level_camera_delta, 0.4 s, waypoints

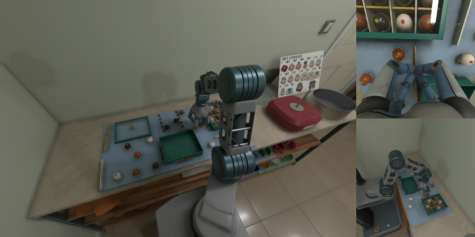R 119 643 564, 0 100 0, -43 0 -90, 13, tips 0 -17 156, 15 0 155, 0 15 155, -15 0 155. Base. Camera 705, 0 73 69, 100 0 0

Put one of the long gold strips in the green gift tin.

R500500500500500500505t500498502i503500502m500503502r497500502 B500500500
